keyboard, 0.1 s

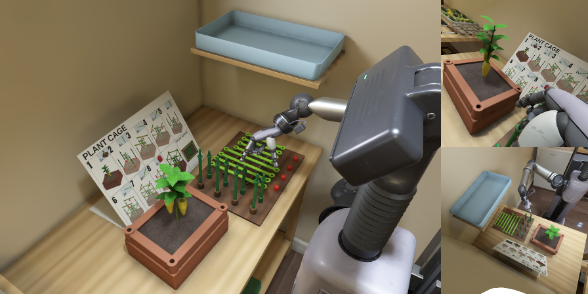R 119 658 709, -10 88 -46, -98 0 22, 61, tips 13 -11 103, 13 89 104, 5 37 63, -9 33 56. Base. Camera 1657, 1 65 76, 100 -1 0

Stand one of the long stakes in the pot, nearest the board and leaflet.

> f5 x1 thumb 0 1 0 index -1 -2 0
